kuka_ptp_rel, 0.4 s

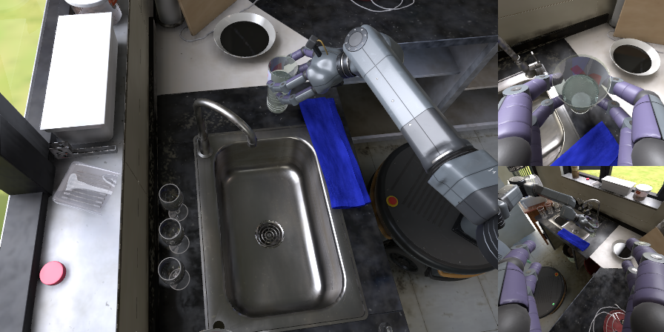R joints 71 49 -22 112 123 -92 74, 532 -91 1242, 2 83 -56, 100 -3 -1, 151, tips 22 -87 176, 22 87 176, -22 87 176, -22 -87 176. L joints 64 89 -68 122 -135 55 -30, 648 388 864, 74 17 -65, 22 -98 0, 58, tips 22 39 175, 22 -38 175, -22 -38 175, -22 37 175. Torso joints 504. Camera 346 944 1590, 26 -37 -89, -79 -61 2

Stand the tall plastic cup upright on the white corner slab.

R: PTP_REL {A1 -0.05, A2 0.03, A3 0.02, A4 0.05, A5 0.01, A6 0.03, A7 -0.01}
L: PTP_REL {A1 1.15, A2 -8.37, A3 -0.85, A4 -6.02, A5 6.70, A6 -7.02, A7 -16.06}
L: GRIP(43.3)
